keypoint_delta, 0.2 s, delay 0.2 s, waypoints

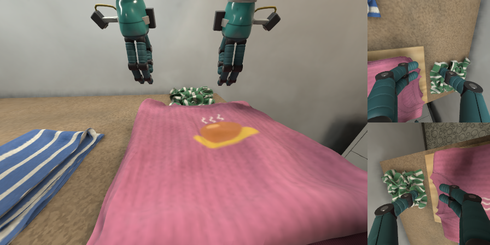R 110 46 365, 0 94 35, -1 35 -94, 42, tips 0 -30 146, 12 29 147, -12 29 147. L -101 42 367, 1 94 35, 1 -35 94, 42, tips 0 30 146, 12 -29 146, -12 -29 147. Base. Head 0 29. Camera 987, 0 48 88, 100 0 0

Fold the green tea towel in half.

R500502513501500498502498507t500502500i500498500m500498500 L509501513498503495497499503t500498500i500501500m500502500 B500500500 E505505
